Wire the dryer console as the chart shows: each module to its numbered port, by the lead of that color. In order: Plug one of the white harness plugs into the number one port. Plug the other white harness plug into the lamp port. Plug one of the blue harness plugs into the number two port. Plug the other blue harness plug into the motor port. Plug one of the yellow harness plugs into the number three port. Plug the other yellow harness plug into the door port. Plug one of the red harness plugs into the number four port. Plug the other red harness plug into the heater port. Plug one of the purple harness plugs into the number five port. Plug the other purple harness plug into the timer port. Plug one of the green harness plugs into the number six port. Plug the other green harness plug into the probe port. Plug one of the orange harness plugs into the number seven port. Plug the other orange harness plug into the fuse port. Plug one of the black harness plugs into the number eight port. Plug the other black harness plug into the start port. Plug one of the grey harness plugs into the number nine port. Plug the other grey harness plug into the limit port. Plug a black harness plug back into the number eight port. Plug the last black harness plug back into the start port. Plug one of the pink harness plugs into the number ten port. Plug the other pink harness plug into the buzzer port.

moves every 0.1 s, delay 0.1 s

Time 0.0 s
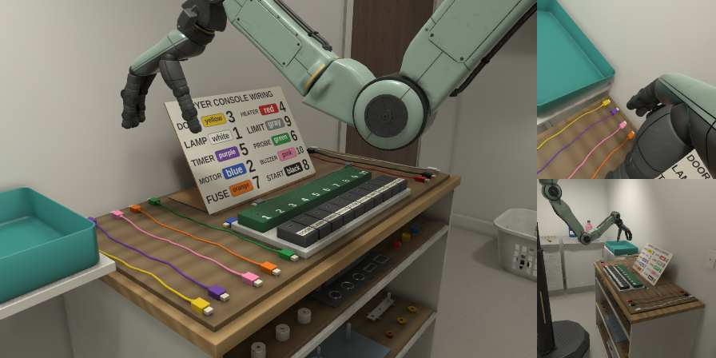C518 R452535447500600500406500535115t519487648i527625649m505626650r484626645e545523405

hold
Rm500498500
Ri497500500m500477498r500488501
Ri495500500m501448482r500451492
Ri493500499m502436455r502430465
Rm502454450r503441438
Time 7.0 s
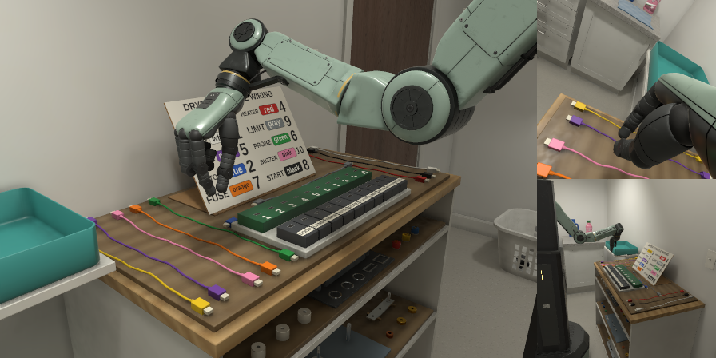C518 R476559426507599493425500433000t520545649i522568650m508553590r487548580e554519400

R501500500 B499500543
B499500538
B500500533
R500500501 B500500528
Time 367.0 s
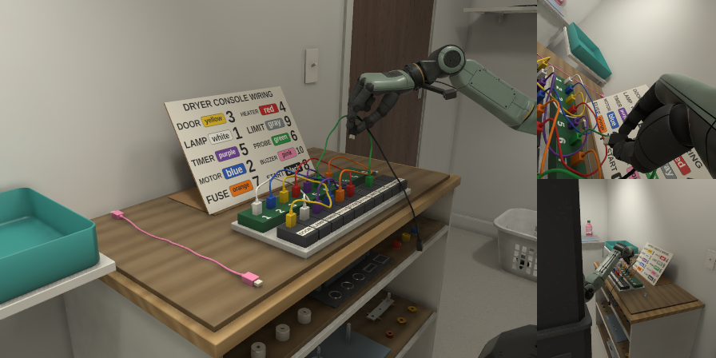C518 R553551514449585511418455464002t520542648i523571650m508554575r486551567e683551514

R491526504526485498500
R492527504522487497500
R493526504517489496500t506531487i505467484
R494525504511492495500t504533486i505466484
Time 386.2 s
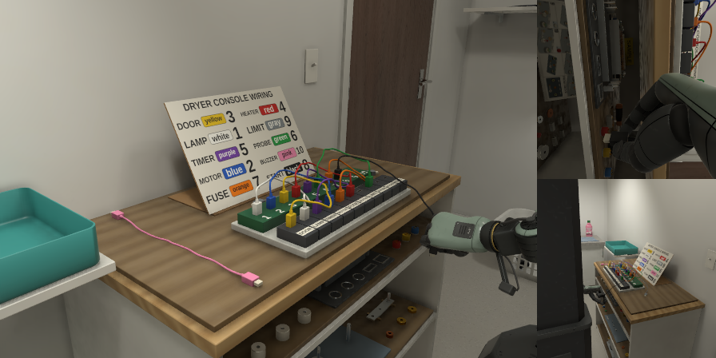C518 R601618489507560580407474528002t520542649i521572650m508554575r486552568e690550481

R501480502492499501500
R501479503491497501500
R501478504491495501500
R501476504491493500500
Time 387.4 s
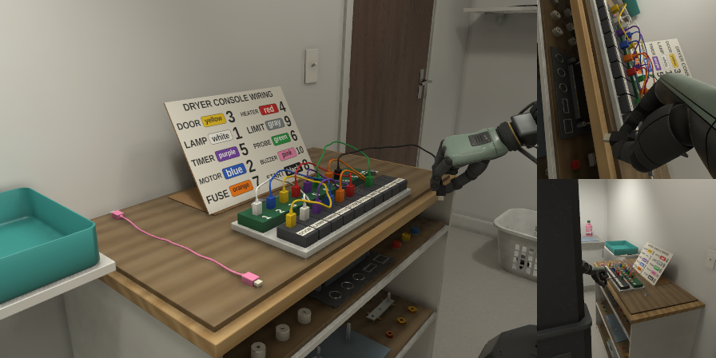C518 R601579493476585547403478491002t520542649i521572650m508554575r486552568e719561504

R489454524504480508500
R483457529507482510500
R480463532510483511500
R479471532512485510500
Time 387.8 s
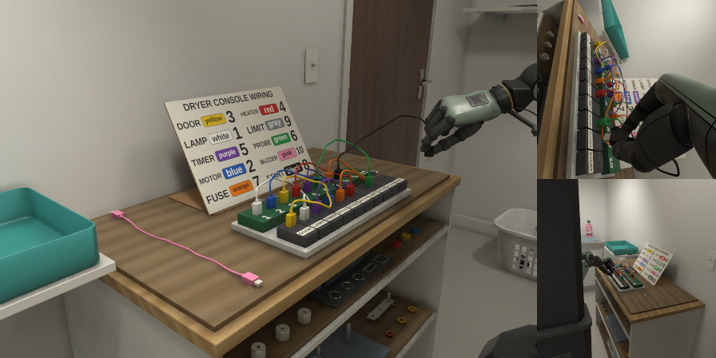C518 R595559504452577542414468461002t520542649i521572650m508554575r486552568e723562507

R479482531513486509500
R479501526513486506500
R480519521512487503500
R483532515509490500500
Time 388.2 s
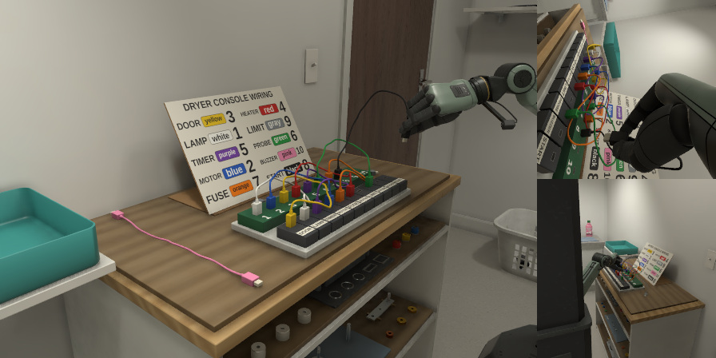C518 R585554516435563543429469437002t520542649i521572650m508554575r486552568e720561509

R486539510506492498500
R489537507504494497500
R492530505502497496500
R495522503500499496500
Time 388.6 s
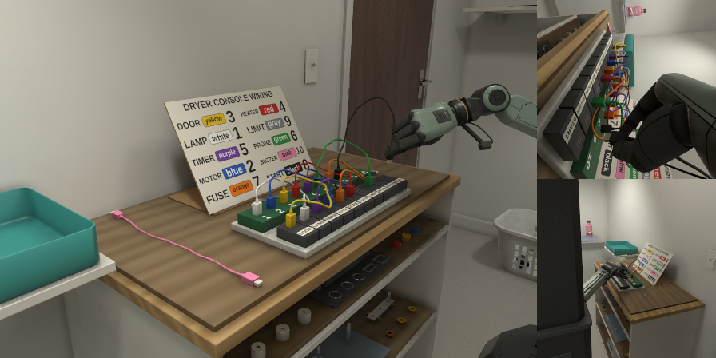C518 R578570520433562540435477427002t520542649i521572650m508554575r486552568e717561510

R497516502500500497500
R499510500500500498500
R500505499
hold
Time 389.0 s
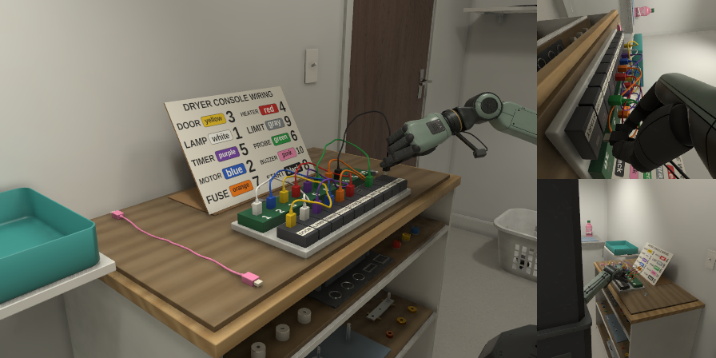C518 R577576521435564540435480427002t520542649i521572650m508554575r486552568e715561510

hold
hold
hold
hold
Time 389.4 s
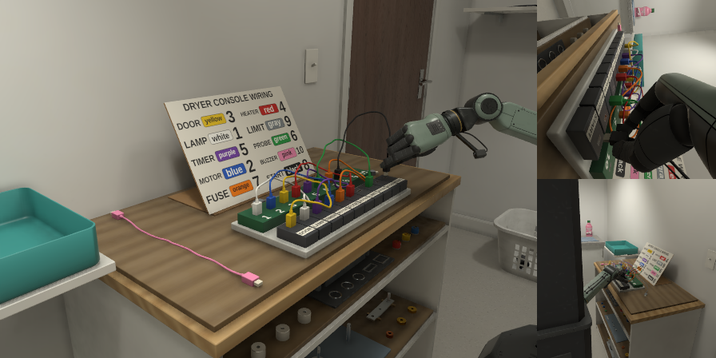C518 R577576521435564540435480427002t520542649i521572650m508554575r486552568e715561510

hold
R500501501504498498500
R500503502507496496500
R500503501505497497500
R500503500
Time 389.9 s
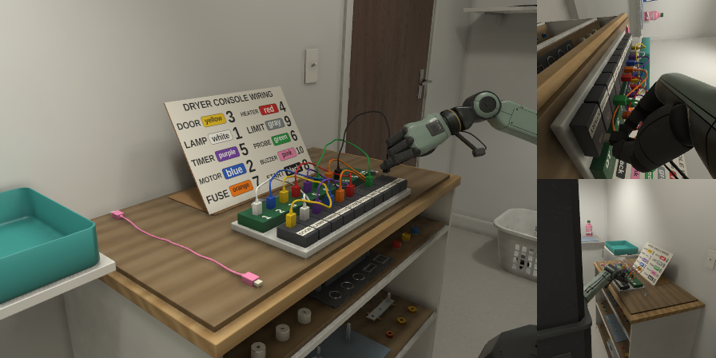C518 R577577522435564542437486424002t520542649i521572650m508554575r486552568e714561511

R501503499500501500500
R501504500
R500505500498502501500
R500505500497502502500
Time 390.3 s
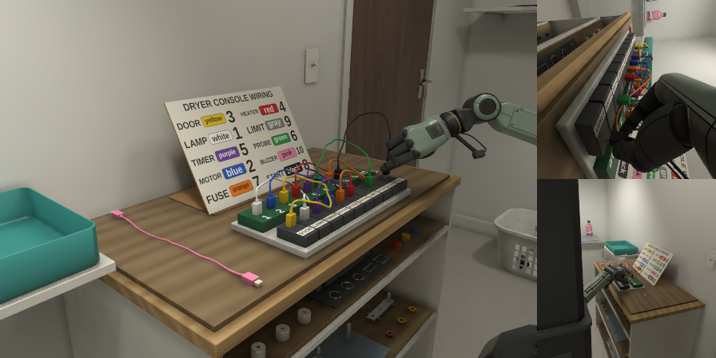C518 R578579522436564543436486424002t520542649i521572650m508554575r486552568e714561510

R501504500498501502500
hold
hold
R500504499500499502500
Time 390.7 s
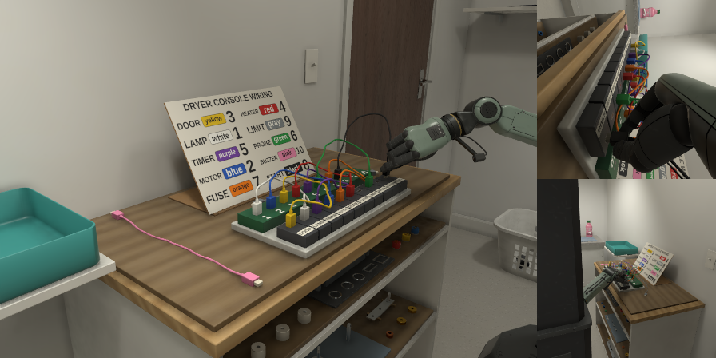C518 R578579522435563542435483426002t520542648i521572650m508554575r486552568e716561510

R501505500500498504500
R501507500499498504500
R501508500497500504500
R500508500496501503500
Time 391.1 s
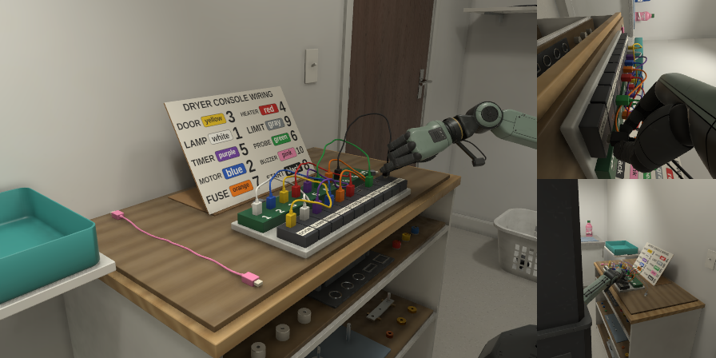C518 R578580521431560540438478425002t519542648i521572650m508554575r486552568e718561510

R500509500497501502500
R500509500498501501500
hold
hold
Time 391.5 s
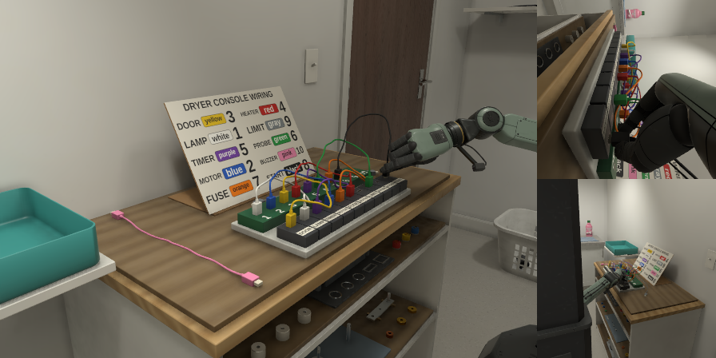C518 R578580522429558539437473427002t517542648i521572650m508554575r486552568e720561510

R500509500501499500500
R500511499502498501500
R500512499501498501500t509532486
R500511500499499501500
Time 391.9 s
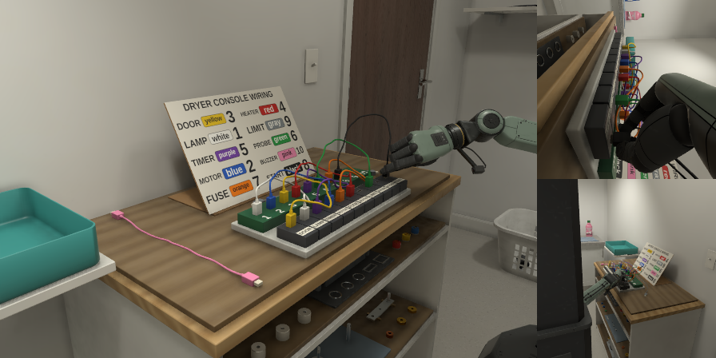C518 R578581522427556539439472426001t515543648i521573650m508554575r486552568e721561510

R500513500498499500500t512531487
R500515500498499500500
R500516500497499500500t508531487i506467485
R499517499497500500500
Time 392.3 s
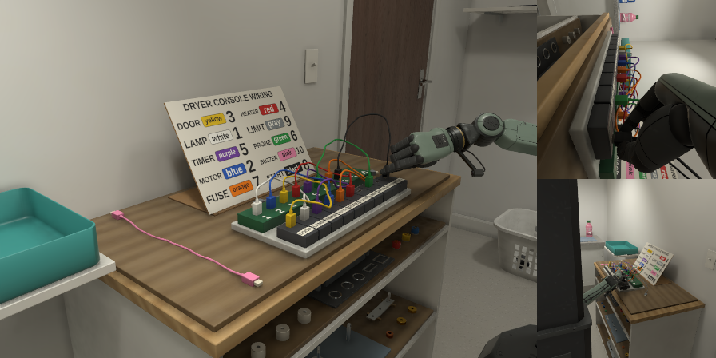C518 R578582522425555537441468426001t515544647i521573650m508554575r486552568e721561510

R499514499
hold
hold
hold
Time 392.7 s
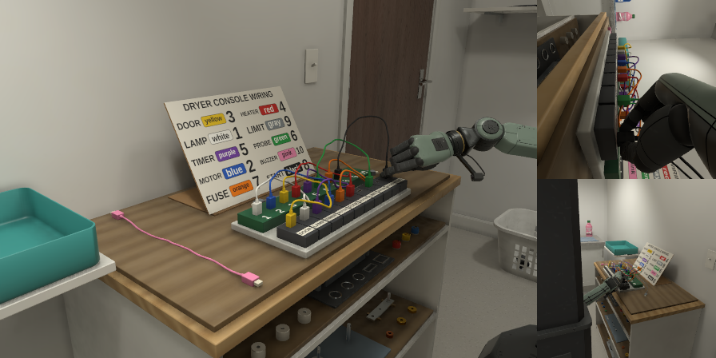C518 R578584522424554536441466427000t511546646i522573650m508554575r486552568e722562510

hold
R499504499t506515495i502482494
R499499499t501500500i500499500
R499498499t500499500i500501500
hold
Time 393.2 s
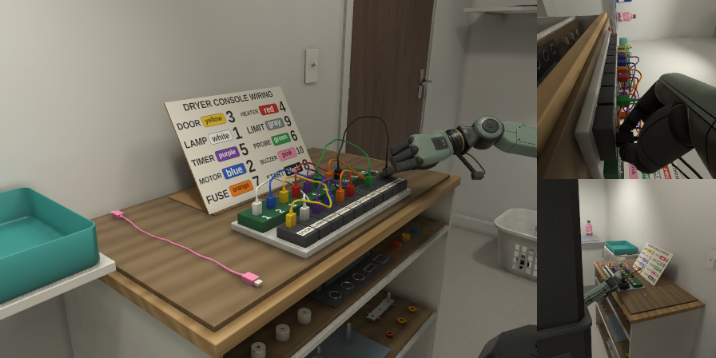C518 R578583521425556536440467427001t511543647i522574651m508554575r486552568e722562510

R500499500t500501500i500501500
Rt500501500i500501500
R501498499500499501500t500498499i499504499
R504495498t500497499
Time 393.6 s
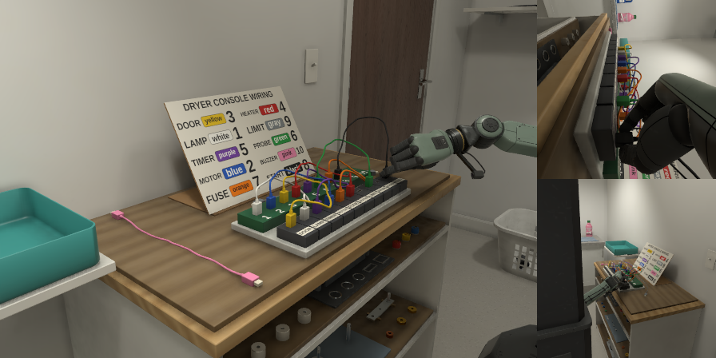C518 R578583521425555536441467427004t510542647i522576651m508554575r486552568e722562510

R508489496501499502500i500502500
R511483495502498503500t502496501i500499501m500499503r500499503
R515474493504496503500t506496502m500499507r500498506
R518466493507493503500t507497502i499499500r500499506
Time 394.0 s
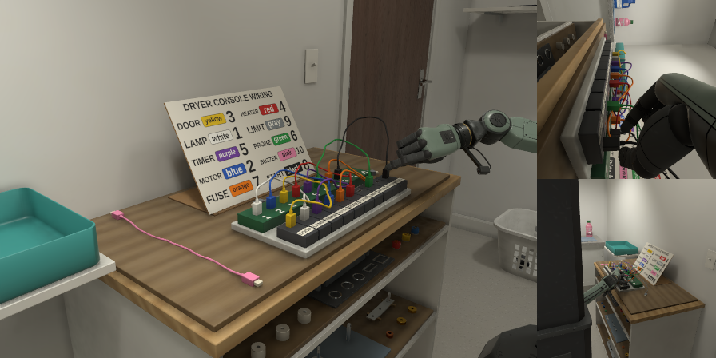C518 R582577519422552535444467424008t511538647i522578651m508553577r486551569e725562509

R517462496509491503500t506498501m500500507r500499506
R512461502511491503500m500500503r500499506
R503467515513491501500m500500503r500498505
R492475528513492498500m499500503
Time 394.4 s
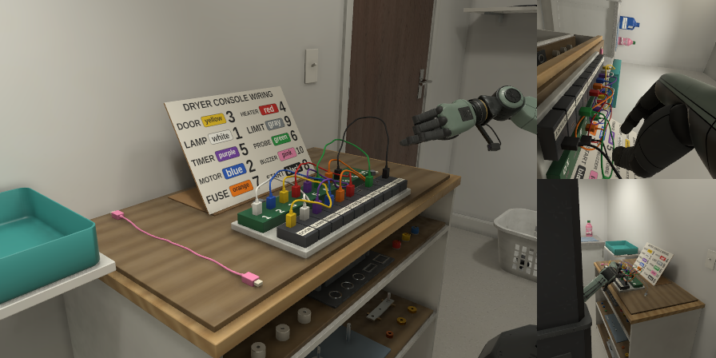C518 R588560519416543531456477413010t518536648i521578650m508553584r487549578e729562508

R480483543513493495500
R472489553513493493500m500500503
R471493554512492492500t501500501m500500503
R473495551510491490500
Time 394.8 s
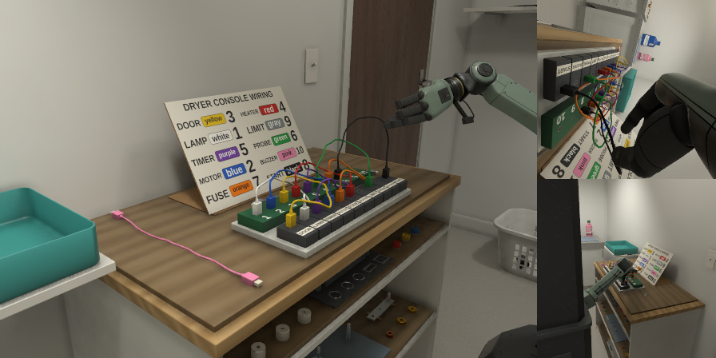C518 R579553538415543530466498406010t519536648i521578650m508552588r487548579e711560516

R477501544507490488500t501500500
R481509536505488485500
R486518526502487484500
R491524515499487483500
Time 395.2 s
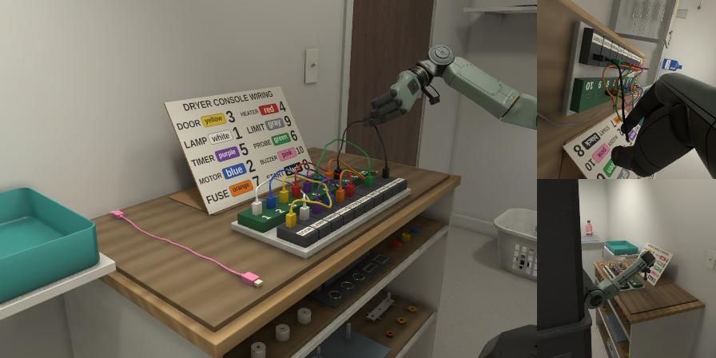C518 R570556556420556520484512402011t520536649i521578650m508552590r487548579e688550532

R495528508497488483500
R497527504496490484500
R499526502495492485500
R499527501495495486500
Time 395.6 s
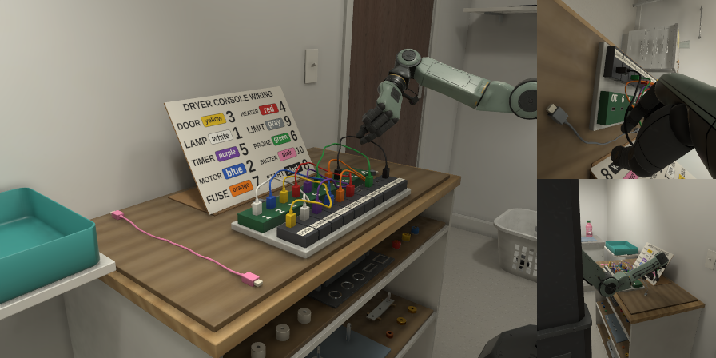C518 R568569558434575503505509400011t520535648i521578650m508552590r487548579e674539542

R499529500495498488500
R499528500497501491500
R500524500498502493500
R500516500499502495500
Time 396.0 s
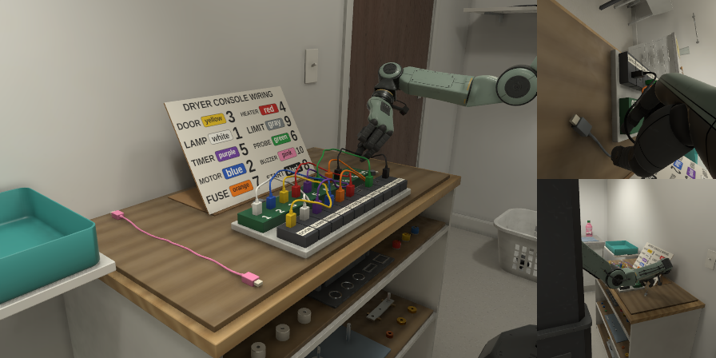C518 R568582558447585496508501400011t520535648i521578650m508552590r487548579e666530546

R500510500
R500505500500501499500
Ri499499499
hold
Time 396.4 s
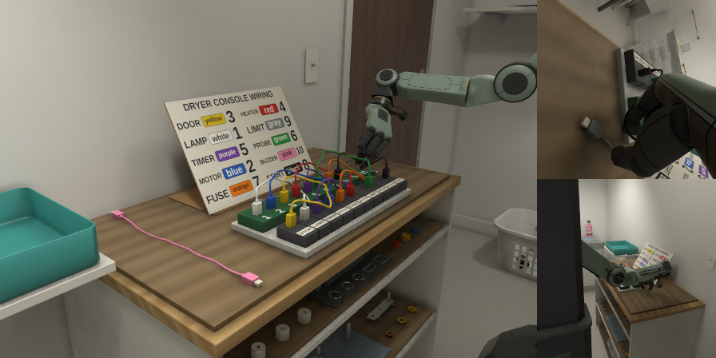C518 R568586558450587497506500400011t520535648i521578650m508552590r487548579e664528547

hold
Ri500499500
R500501500t500502500
R500503500t500504500i500497500
R500506500i501496500
